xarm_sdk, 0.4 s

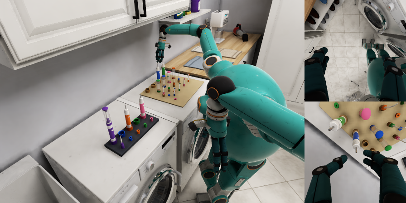R 318 -705 218, 27 4 -96, -19 98 -1, 38, tips 0 -28 145, 12 27 147, -12 27 146. L 246 312 277, 0 1 -100, 0 -100 -1, 126, tips 0 75 145, 12 -74 147, -12 -74 147. Base. Camera 446 726 772, -3 -83 -55, -99 8 -7
right.set_servo_cartesian([318.2, -705.3, 217.8, -179.1, 15.8, -168.6])
right.set_gripper_position(258)
right.move_thumb(0.0, -28.1, 145.3)
right.move_index(11.5, 27.1, 146.7)
right.move_middle(-11.5, 27.4, 146.3)
left.set_servo_cartesian([245.8, 312.2, 277.1, -179.5, 0.0, 0.1])
left.set_gripper_position(850)
left.move_thumb(0.0, 75.1, 145.4)
left.move_index(11.5, -74.1, 146.5)
left.move_middle(-11.5, -74.1, 146.5)
base.move(0.0, 0.0, 0.0)

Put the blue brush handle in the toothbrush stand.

right.set_servo_cartesian([318.5, -703.4, 207.3, -179.1, 15.8, -168.6])
right.set_gripper_position(259)
right.move_thumb(0.0, -27.6, 145.3)
right.move_index(11.5, 27.2, 146.6)
right.move_middle(-11.5, 27.5, 146.2)
left.set_servo_cartesian([245.8, 312.1, 277.1, -179.5, 0.0, 0.1])
